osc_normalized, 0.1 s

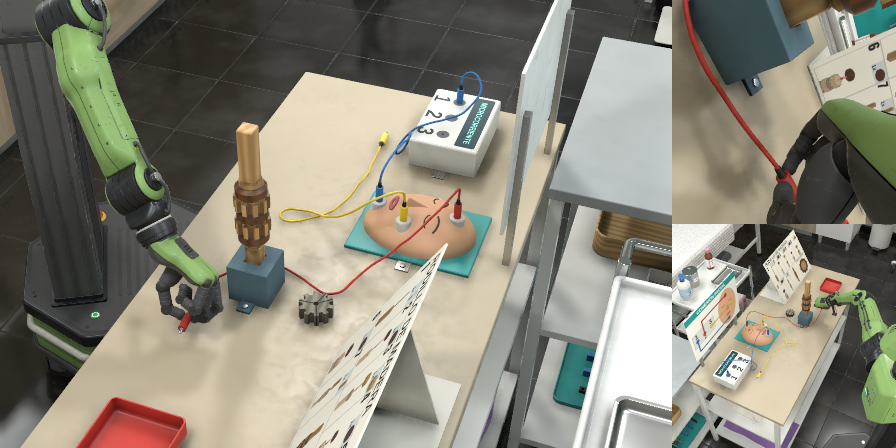R 150 -829 27, -24 -45 -86, 92 -38 -5, 2, tips 18 34 106, 18 58 108, 7 44 64, -10 42 57. Base. Camera 185 -1967 1155, 13 76 -64, 99 -17 0

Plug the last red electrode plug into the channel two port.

[-0.008, 0.008, 0.033, 0.053, 0.008, 0.006, 1.00, 0.000, 0.000, 0.000, 0.000, 0.000, 0.000, 0.000, 0.000, 0.000, 0.000, 0.000, 0.000, 0.000, 0.000, 0.000]
